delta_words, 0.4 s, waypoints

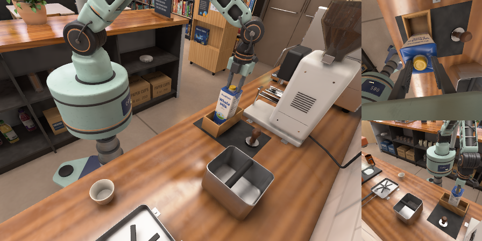R 251 384 657, 0 100 0, 71 0 -70, 37. Camera 582, 6 66 75, 100 -8 0

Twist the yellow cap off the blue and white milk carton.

R left 2 up 1 away 3 tipaway 0
